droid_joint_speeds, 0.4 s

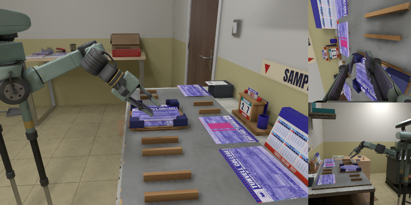R joints -60 108 79 119 118 85 5, 801 53 993, 69 29 -66, -61 -26 -75, 27. Torso joints 608. Base. Camera 1008 -608 1275, -27 89 -36, 96 29 0

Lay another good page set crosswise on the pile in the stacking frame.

[0.68, 0.01, 0.27, -0.70, 0.10, -0.03, 0.02, 0.77, 0.000, 0.000, 0.000, 0.000]
